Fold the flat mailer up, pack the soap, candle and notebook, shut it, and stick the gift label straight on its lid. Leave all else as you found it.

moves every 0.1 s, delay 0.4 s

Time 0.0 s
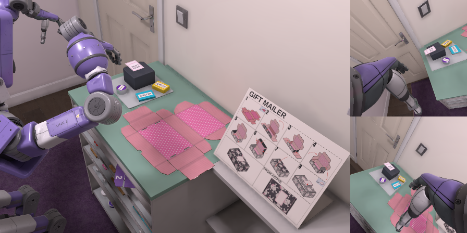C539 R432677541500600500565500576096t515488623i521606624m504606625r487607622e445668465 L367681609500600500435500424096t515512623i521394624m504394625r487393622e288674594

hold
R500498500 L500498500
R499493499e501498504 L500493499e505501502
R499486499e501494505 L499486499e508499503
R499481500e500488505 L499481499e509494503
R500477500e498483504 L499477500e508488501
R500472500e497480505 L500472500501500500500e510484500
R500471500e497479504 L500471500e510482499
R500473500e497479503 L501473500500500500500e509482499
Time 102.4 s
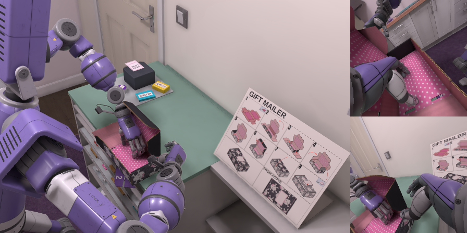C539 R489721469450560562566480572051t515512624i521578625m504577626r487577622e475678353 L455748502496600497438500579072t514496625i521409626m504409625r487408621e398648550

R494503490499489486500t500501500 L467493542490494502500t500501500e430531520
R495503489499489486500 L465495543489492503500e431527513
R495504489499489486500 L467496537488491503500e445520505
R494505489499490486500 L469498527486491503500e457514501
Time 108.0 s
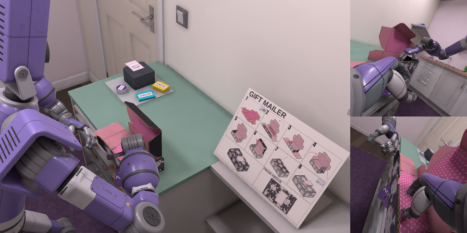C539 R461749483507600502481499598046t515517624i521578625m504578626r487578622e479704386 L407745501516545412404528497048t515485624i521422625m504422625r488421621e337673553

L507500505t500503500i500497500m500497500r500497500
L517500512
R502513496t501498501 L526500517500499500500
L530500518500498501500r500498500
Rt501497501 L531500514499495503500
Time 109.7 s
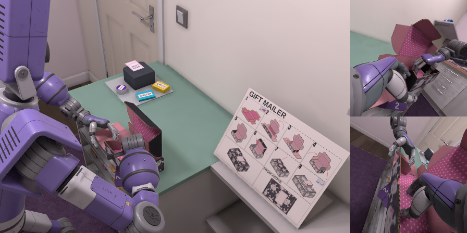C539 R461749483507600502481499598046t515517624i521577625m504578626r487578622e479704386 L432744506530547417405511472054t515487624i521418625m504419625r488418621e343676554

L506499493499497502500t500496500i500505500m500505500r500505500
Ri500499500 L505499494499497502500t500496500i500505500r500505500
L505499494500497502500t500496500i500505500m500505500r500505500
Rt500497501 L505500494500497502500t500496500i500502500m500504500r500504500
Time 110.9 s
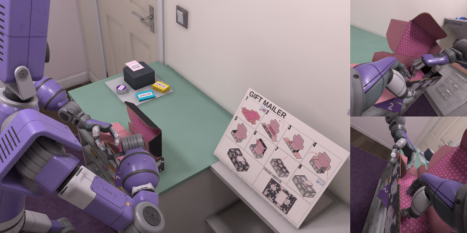C539 R461749483507600502481499598046t515517624i521577625m504578626r487578622e479704386 L436743499536547419408502460027t515472625i521427625m504435625r488434621e340682551

Rt500495501 L501500497t499495500r500504500
L502500498r500504500
L501501498t500495500r500504500
Lt500499499r500499500
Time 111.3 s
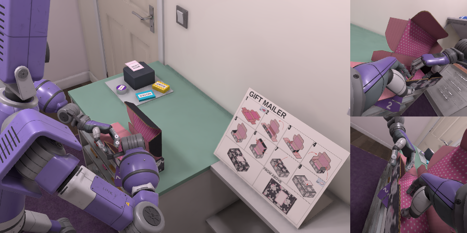C539 R461749483507600502481500598046t515517625i521577625m504578626r487578622e479704386 L437743497537547420409500458022t515467625i521427625m504433625r488439621e337686549

Rt500494500 Lt501491496i500505499m500502499r500493500
Lt502483493i500510498m500505498
Ri500498500 Lt503479491i500512497m500506498
Lt502483493i500508498r500499500
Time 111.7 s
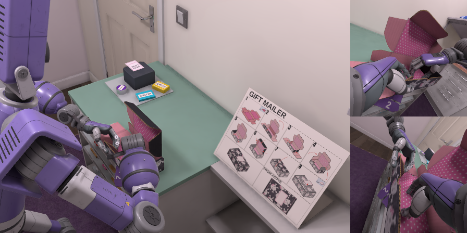C539 R461749483507600501481500598046t515517625i521577625m504578626r487578622e479704386 L437743496538547420409500458018t515463625i521427625m504433625r487442622e336687548

L502499505t500496498i500499500m500499500r500501500
L502499509t500505501i500494501m500496501r500502500
L498499516t500505501i500493501m500495501r500501500
L492499522t499503501i500494501m500495501r500498500
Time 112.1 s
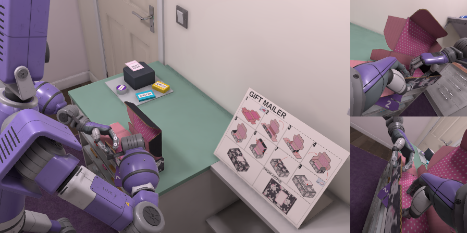C539 R461749483507600502481499598046t515517624i521577625m504578626r487578622e479704386 L436743496537547420409500458005t516457622i521436623m504438623r487435622e336687548

L485499533501497496500t499502500i500496501m500496501r500497500
L481500543503493490500t499503499i500495500m500494500r500494500
L490501550505491487500t499515499i500489500m500490500r500489500
Rt500494501i501498501 L506501550505491487500t500522500i500485500m500485500r500485500
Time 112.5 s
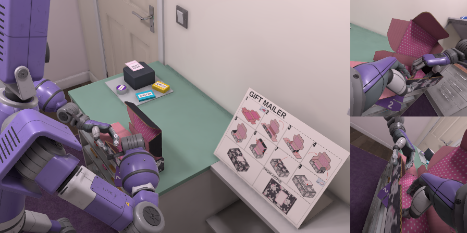C539 R461749483507600502481499598046t515517624i521577625m504578626r487578622e479704386 L435743501538547420409501458019t516465624i521429624m504433624r487436622e338681551

L519502550505492487500t500524501i500482501m500482501r500486501
L524502549504492488500t500516501i500488501m500488501r500487500e518513503
L533502545503494491500i500496500m500495500e525514504
L542501539i500502500e533513505
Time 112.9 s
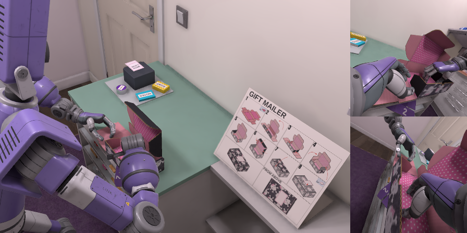C539 R461749483507600502481499598046t515517624i521577625m504578626r487578622e479704386 L432743520553545428416517449043t515478624i521418625m504423625r487425622e334677551

Rt499494500i501499500 L550501536i500504500m500501500e540512505
L549501534i500504500
L542501520
Ri500499500 L532501502
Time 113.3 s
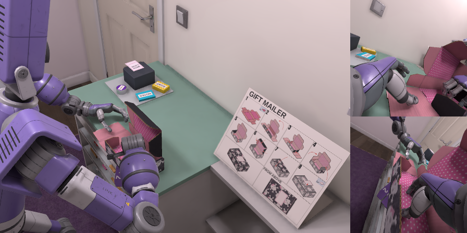C539 R461749483507600502481499598046t515516625i521576626m504578626r487578622e479704386 L445743538563540434423530444069t515494625i521408626m504412625r487412622e344683552

Ri500500499 L522502488
Ri500500499 L513502483
Ri501500500 L501505482
Ri500499501 L491507484
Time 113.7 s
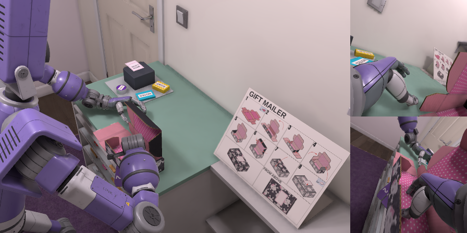C539 R461749484507600502481499598046t515516624i521576626m504578626r487578622e479704386 L462743546563540434423529444067t515494625i521412626m504412625r487412622e358687553

L482507484
L479505482
L481502478498500503500
L487499473496500506500t500501499
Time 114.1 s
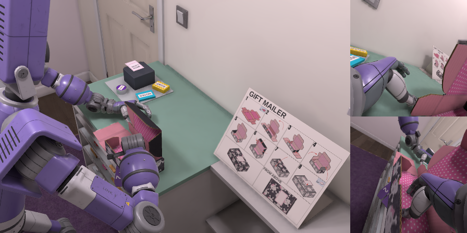C539 R461749483507600502481500598046t515517624i521577625m504577626r487578622e479704386 L463745540564540434423529443067t515494625i521412626m504412625r487412622e358689552

L497496470494500508500
L506496469493500509500t502503499
L508496478495501507500t502503500
hold
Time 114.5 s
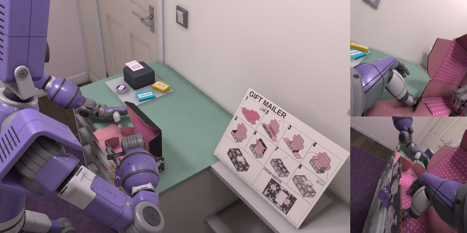C539 R461749483507600502481499598046t515516624i521577625m504577626r487578622e479704386 L456746531562541433422525442065t514492625i521412626m504412625r487412622e349689551

Rt499495501
Ri501500501 Lt502501500
Lt502500500
Ri501500500 L502501498t500494500i500504500m500505500r500505500
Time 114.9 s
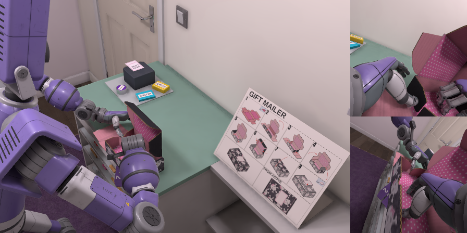C539 R461749483507600502481499598046t515516624i521577625m504577626r487578622e479704386 L457744522558542430420514442068t515495624i521412626m504412625r487412622e349690550

L505500495499499501500e503502500
L506499492498499502500i500504500m500505500r500505500e503503500
Ri501500500 L505499493498500502500t500494500i500504500m500505500r500505500e501503499
Rt499494500 L503500494i500504500m500505500r500505500e499503498
L502499496499500501500t501495501i500505500m500505500r500505500
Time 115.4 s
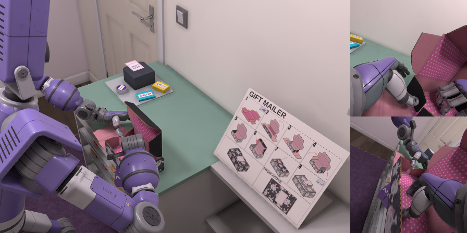C539 R461749483507600502481499598046t515517624i521577626m504577626r487578622e479704386 L457744521558542430420514442065t515494624i521414626m504415626r487414622e349690550

L502500496499500502500t501495501i500505500m500505500r500505500
L502500496t501496500i500505500m500506500r500505500
L502500496t500502500i500505500m500505500r500505500
L502500497499500501500i500506500m500506500r500505500
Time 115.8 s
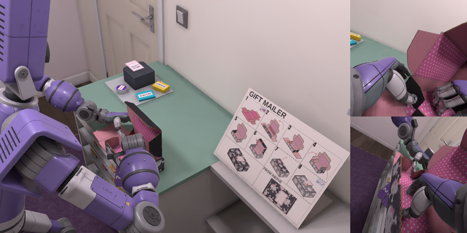C539 R461749483507600502481499598046t515517624i521577625m504577626r487578622e479704386 L459744519557542429420511441053t514488624i521419626m504421626r487420622e349691550

Rt499495501 L503500497t500503500i500506500m500506500r500505500
L503500497499500501500i500506500m500506500r500505500
L502500497i500506500m500506500r500505500
L503500497499500502500i500506500m500506500r500505500
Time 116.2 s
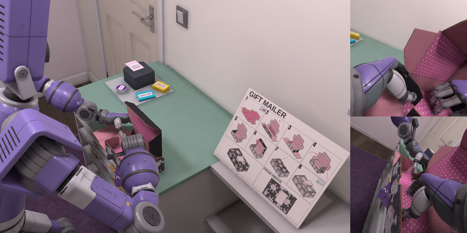C539 R461749483507600502481499598046t515516624i521577625m504577626r487578622e479704386 L459743517557542429420509441045t515486625i521425626m504427626r487426622e349692549

L503500497i500506500m500506500r500505500
L503500498i500506500m500501500r500505500
L503500498499500501500t501496500i500502500m500502499r500506500
Ri500499501 L504500498499500502500t501487499i500505498m500504498r500506500
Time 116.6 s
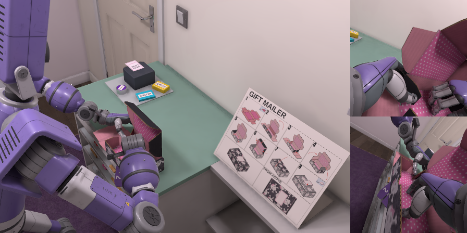C539 R461749483507600502481499598046t515517624i521577625m504577626r487578622e479704386 L460743516556542428419507441040t514488625i521432626m504434626r487432622e349693549

L504500498499500502500t502477496i500510496m500507497r500503499
L504501498t502473494i500514495m500508497r501506498
L503501498t501482495i500513495m501508496r501507497
L502501498t501488497i499515496m501511497
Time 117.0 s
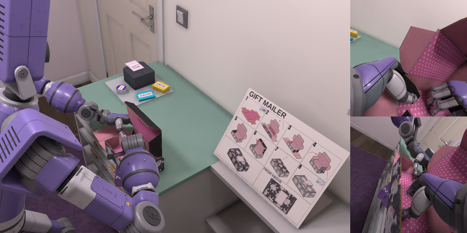C539 R461749483507600502481499598046t515517624i521577625m504577626r487578622e479704386 L461743515555542428419505441035t514487625i521436626m504437626r487438622e349695548

Ri500501500 Lt500493499i499514496m501510498
L501501498i499513496r500503499
Rt499496500 Lt500491497i500515495m500510497r500503499
Lt501489497i500516495m500511497
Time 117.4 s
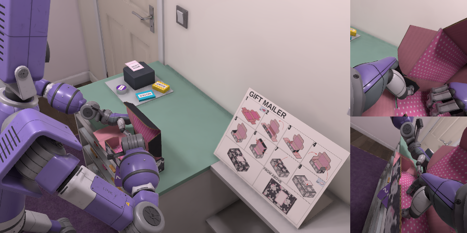C539 R461749483506600502481499598046t515516625i521576626m504577626r487578622e479704386 L462743515555543428419504441004t516463620i521444623m504443623r488443621e349697547

hold
Ri500502501 L499502496t500494498i498508497m500505498r500501500
L498502496t500499499i497501498m500500499r500499500
Rt499497501 L496502498t500500499i498498499m500498499r500498500
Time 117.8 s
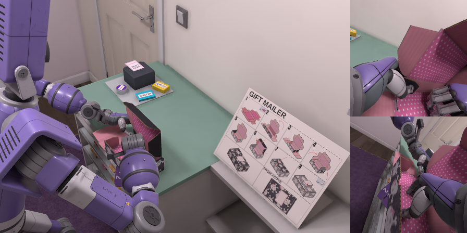C539 R461749483507600502481499598046t515516624i521576625m504577626r487578622e479704386 L463743515555543428420504441002t515464621i521446624m504446624r488445620e349697547

L495502500t500502500i499499499m501498499r500498500
L491502505t500503500i499499499m501499499r500498500
L486501512t500503500i499500499m500499499r500498500
L477499519t500509501i499493499m500492499r500495499
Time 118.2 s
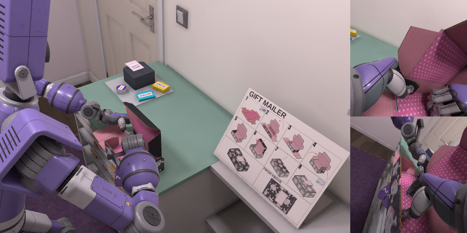C539 R461749483506600502481499598046t515516624i521576625m504577626r487578622e479704386 L462742515555542428419504441004t515464621i522445625m504445625r488445620e349696547

L466497525t500511502i499491499m499490498r500493500
L461497523502500499500i499492499m500491498r500491500
L466499512507501494500t500503502m500496500r500494501
Ri500502500 L475502499512503490500t500498501i500500501m500500501
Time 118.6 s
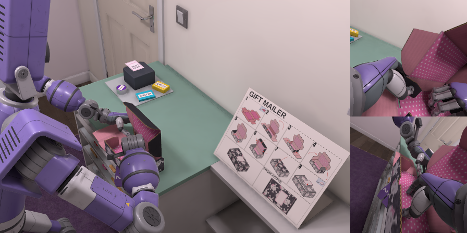C539 R461749483506600502481499598046t515517625i521577626m504577626r487578622e479704386 L459742518555542428419504441014t515468622i521439625m505439626r488439621e348688551

Rt500496500 L479505493515504489500m500502501
L480505491515504488500
L480505490515504488500
L480505490515504488500
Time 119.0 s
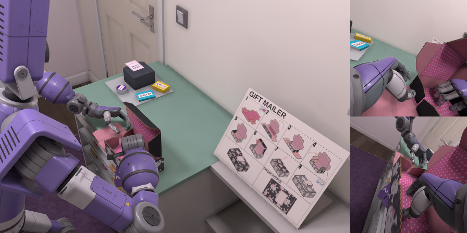C539 R461749483507600502481499598046t515517625i521577626m504577626r487578622e479704386 L444742525556544430419512442033t515477624i520430625m504429624r488431621e339680552

L480505490516503488500
L479506490516503488500
L480506490515504488500
L480506490515504488500e498503498
